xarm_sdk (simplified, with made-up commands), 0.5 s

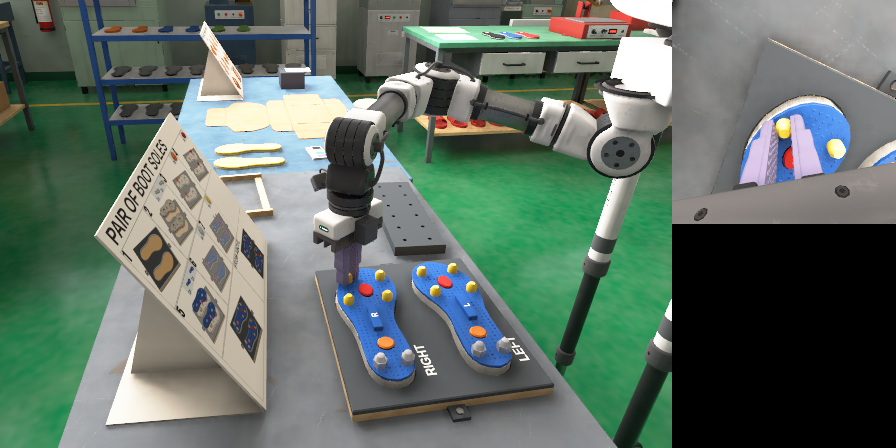R 737 225 50, 0 0 -100, -66 -76 0, 14. Base. Camera 743 902 510, 2 -88 -48, -100 -3 2
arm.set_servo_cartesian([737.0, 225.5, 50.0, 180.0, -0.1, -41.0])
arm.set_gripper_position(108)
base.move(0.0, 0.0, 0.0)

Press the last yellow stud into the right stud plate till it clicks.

arm.set_servo_cartesian([736.4, 225.7, 54.2, 179.9, -0.1, -40.9])
arm.set_gripper_position(1)
base.move(0.2, -0.1, 0.0)
